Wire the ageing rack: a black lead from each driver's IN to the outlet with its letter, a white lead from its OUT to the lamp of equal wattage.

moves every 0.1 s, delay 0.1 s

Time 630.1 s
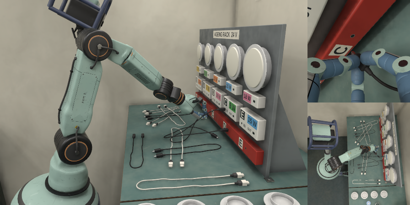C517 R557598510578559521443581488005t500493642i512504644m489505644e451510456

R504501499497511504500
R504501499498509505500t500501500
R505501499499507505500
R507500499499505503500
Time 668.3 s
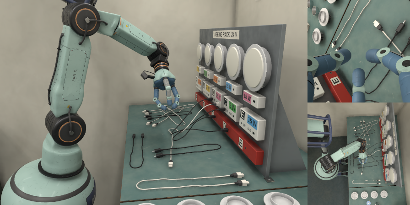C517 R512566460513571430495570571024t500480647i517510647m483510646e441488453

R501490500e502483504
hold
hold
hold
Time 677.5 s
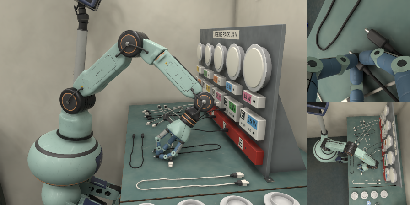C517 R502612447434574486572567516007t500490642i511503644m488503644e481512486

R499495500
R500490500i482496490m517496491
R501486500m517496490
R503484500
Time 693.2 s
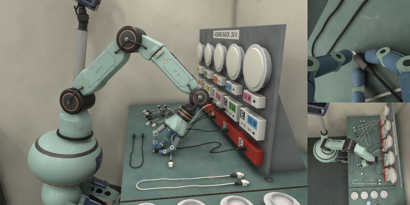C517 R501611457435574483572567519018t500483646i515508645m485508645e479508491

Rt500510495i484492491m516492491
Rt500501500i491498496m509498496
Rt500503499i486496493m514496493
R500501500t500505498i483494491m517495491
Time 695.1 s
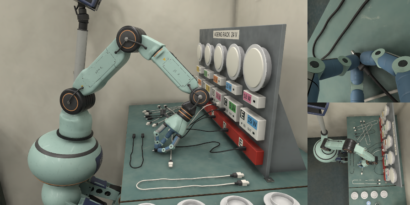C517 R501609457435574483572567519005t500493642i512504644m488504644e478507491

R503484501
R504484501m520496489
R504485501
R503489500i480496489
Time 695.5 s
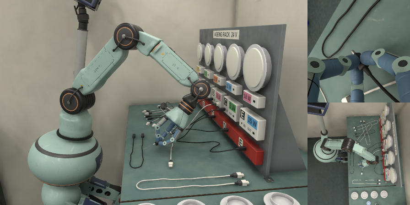C517 R502603457435574483572567519005t500493642i512504644m488504644e476505492

R501495500
hold
Ri480496488
Rt500503498
R502496499499499498500
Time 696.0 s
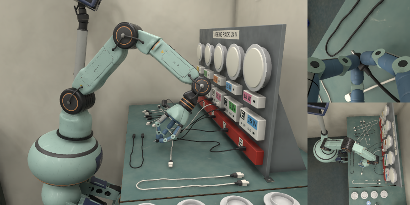C517 R503600458435574483572567519005t500493642i511505644m488504644e475504493

R506487498498499496500t500503499m521496488
R508482498497495494500
R509482497496489492500i479496488
R509483497495483492500
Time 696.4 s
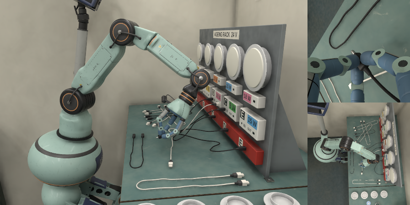C517 R506594456444579475576561523005t500493642i511505644m488504644e470499495

R510484497494478492500t500502499
R511487497494475492500
R511488496494474492500
R510490496494474494500
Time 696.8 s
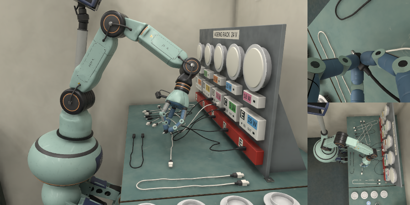C517 R511589455464581455572555542005t500492642i511505644m488504644e462493500

R510491496495472495500i479496487
R510492496495472496500
R511493495495472497500m522497487
R511494494495472497500
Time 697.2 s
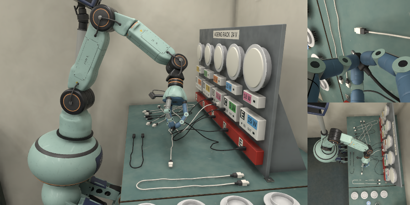C517 R517584452496579438550555567005t500492642i511505644m488504644e449485505

R511495494495472498500t500501499
R511495495495472499500
R511496494495472500500
R512497493495472500500
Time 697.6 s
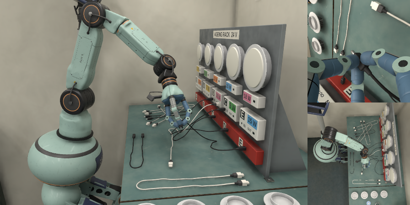C517 R522582450521574437524559577006t500492642i512505644m489505644e442483506

R513497493495472501500t500501500
R514497493495472502500
R514497493496473503500i478496487
R514498493496474503500
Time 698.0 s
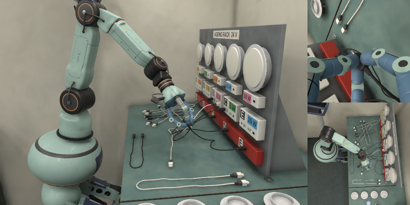C517 R530581447548571448484565574006t500492642i512505644m489505644e437481506

R515498493495474503500
R515498493495474504500
R515498494495476503500
R516498494495477501500
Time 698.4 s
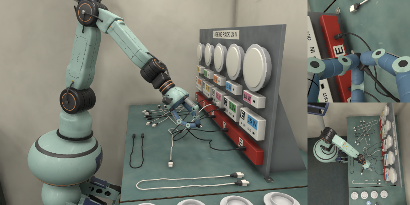C517 R536581445560571462458568560006t500492643i512505644m489505644e439482504

R518498493494476500500i478497487
R520497492492474499500
R521498492492473499500t500500501
R523499493493473500500
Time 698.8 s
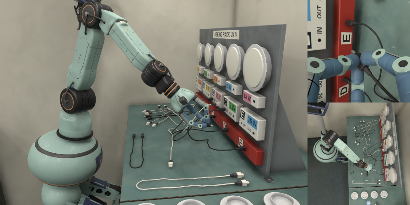C517 R546580442572567483438573528006t500492643i511505644m489505644e446485497

R525499494493474500500
R526500494494476499500t500500499
R527500496496483499500
R528500497497489498500
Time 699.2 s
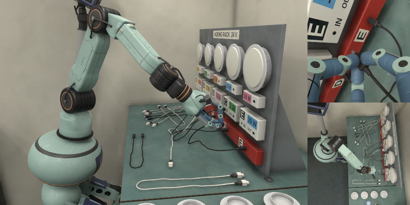C517 R556580441575567501433575502006t500492643i511505644m489505644e453489490

R525500499498494497500
R518500499499497498500t500500501m522497487
R509499500499499499500
hold
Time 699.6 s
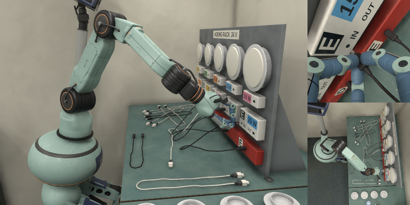C517 R566580441576565506436576494006t500492643i511505644m489505644e460494485

hold
hold
hold
R501500500500500499500t500499500
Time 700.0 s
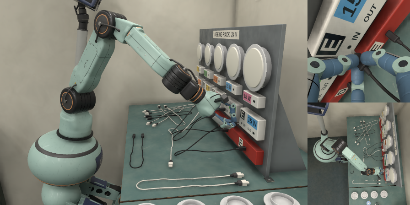C517 R566580441576565506436576494006t500492643i511505644m489505644e460494485

R502500500
R503501500
R505500500m522498487
R505500500
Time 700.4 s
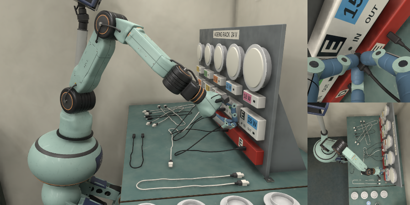C517 R567580441577564506436577494006t500491643i511505644m489505644e460494485

R504500500
R504500500t500499501
R504500500i478498487m522498488
hold
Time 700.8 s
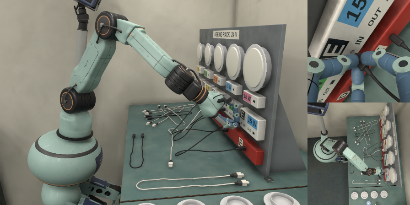C517 R568580441577564506436577494007t500491643i511506644m489505644e461495485

hold
hold
R504501501t500508496i470490478m530491478
R506501501t500509495i468489476m531490476
R507501501i468489475m532489475
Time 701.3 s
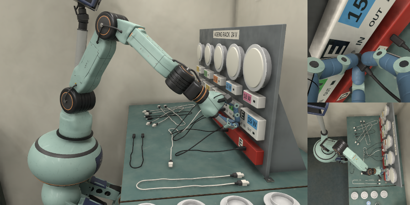C517 R569580441577564506436577494007t500491643i511506644m489506644e462495485

R508502501i468490476m531490476
R509502501i469491477m530491478
R510502501
Rt500514491i474485481m525486481
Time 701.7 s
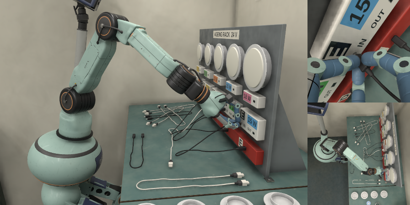C517 R570580441577564506436577494006t500494642i511507644m489506643e462496484

Rt500513491
hold
Ri474487481m526487481
R505503502500499500500i474486481
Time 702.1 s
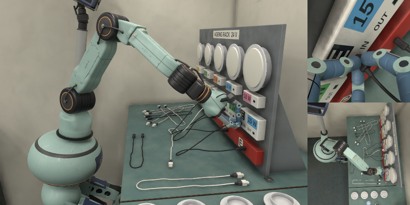C517 R571580441577564506436577494004t500495641i511505643m489505643e463496484

hold
hold
R505503502500500500500
hold
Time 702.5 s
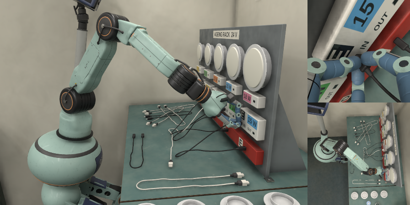C517 R571580441577564506437577493004t500495641i512505643m489505643e463496484

Rt500510493i476488483m523488483
R503502501t500509494i477488485m522489485
R501501501t500508495i478489486m521489486
R499500501t500507495i479490486m520490487
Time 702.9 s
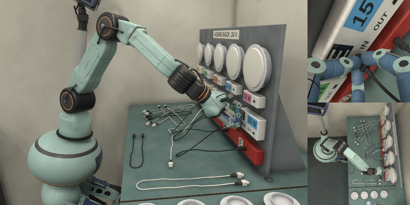C517 R571580441577564506437577493004t500495641i512505643m489505643e463496484

R498500501t500507496i480490487m520491488
Ri480491487m519491488
Rt500507496
Ri480492488
Rm519493489
Rt500504498i488496494m511496494
Rt500501500i499499500m501499500
Rt500498500i502501500m498501500
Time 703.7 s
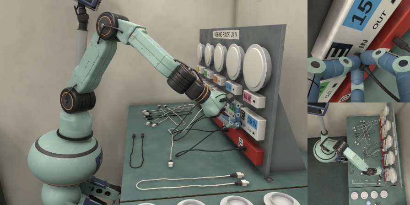C517 R570580442577564506437577493005t500494641i512504644m489504644e462496485

Rt500496500i503502500m497502500
R500500500t500491501i505504500m494504500
Rt500487503i506506501m493506501
Rt500489504i505506502m495505502
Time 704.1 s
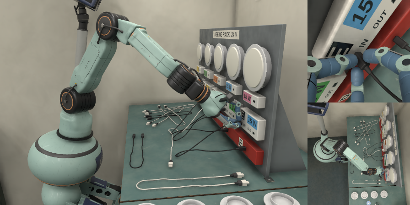C517 R570580442577564506437577493019t500485643i518508645m483508644e462496485

Rt500492503m497504502
R500499500t500492504
R499498500t500491504m499501501
Rt500490504
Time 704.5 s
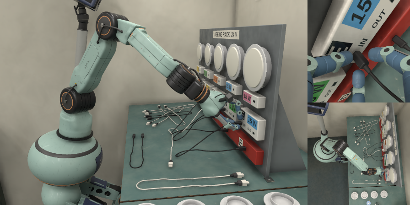C517 R569579442577564506436577493027t500482645i521512646m480511646e462495485

Rt500489504
hold
Rt500488504
Rt500488504
R498497500t500497501i498499499m502499499
R491494500500501500500t500503499i493496497m508496497
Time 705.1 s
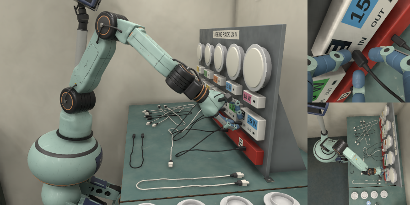C517 R569579442577564506436577493029t500480646i521512646m480511647e461495485

R481491499500503501500t500510496i487492494m514492494
R472488499499504501500t500516493i482490491m518490490
R464485497499505501500t500497502i503502503m496502503
R457484493499506501500
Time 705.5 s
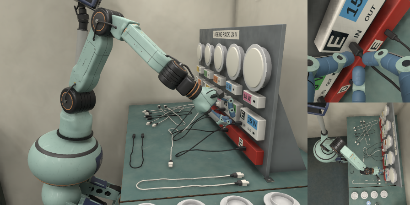C517 R561576441576564503436577495006t500487643i510505641m492505641e455491488

R457492485499506502500
R465508472499504505500m494503502
R480524462500502506500
R498536461501501506500m499501500
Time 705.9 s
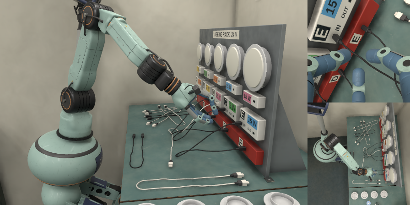C517 R543574431574568495432574499025t500479647i517510647m482510647e449487488

R510541464501499505500
R515541470501498504500
R515537477501499503500
R514531484501499502500
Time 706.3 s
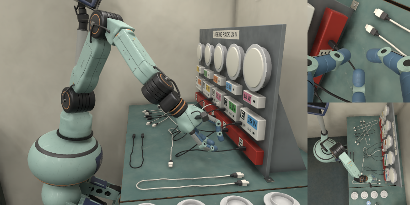C517 R546590417569572498427569499025t500479647i518510647m482510647e458496476

R511525490501499501500
R508519494501500501500
R506512497
hold
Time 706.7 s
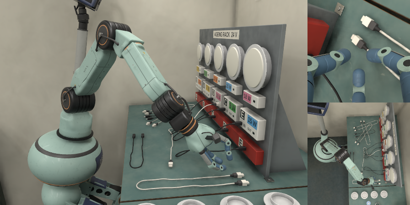C517 R552603412567575500425567500025t500479647i518510647m482511647e465505468

hold
hold
hold
R505504500500499500500
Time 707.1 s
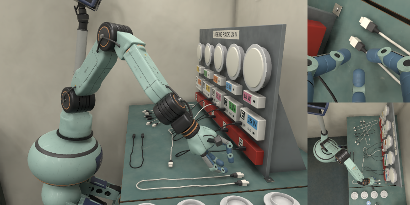C517 R552603412567574500426567500025t500479647i518510647m482511647e465505468

R511507499
R515509499500499500500
R515509499500498500500
R514509499
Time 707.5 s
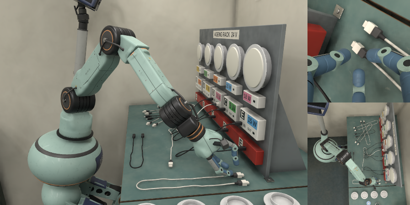C517 R558607412567575501425567498025t500479647i518510647m482511647e469510466

R513507499
R509507500
R504506500
R501505500
